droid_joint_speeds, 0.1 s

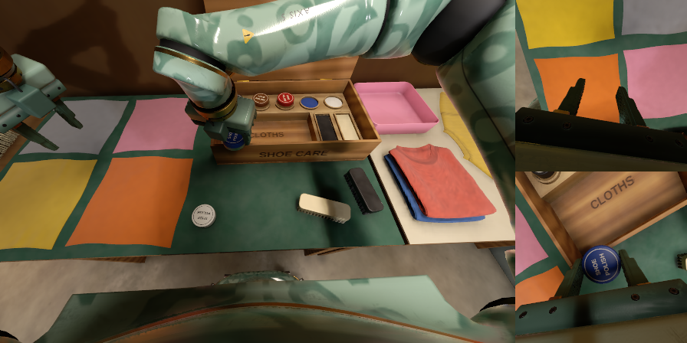R joints 119 3 -96 102 -130 110 -98, 475 39 897, 29 -9 -95, -32 -95 0, 55. L joints 147 70 -121 120 -125 118 -104, 460 377 941, 7 20 -98, 94 -35 -1, 50. Torso joints 185. Base. Head -3 60. Camera 205 -3 1200, 50 -2 -87, -5 -100 0

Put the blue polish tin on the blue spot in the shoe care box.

[0.06, 0.39, -0.16, -0.16, 0.08, -0.12, -0.37, 0.58, 0.00, 0.00, 0.00, 0.00, 0.00, 0.00, 0.00, 0.55, 0.000, 0.000, 0.000, 0.00, 0.00, 0.00]
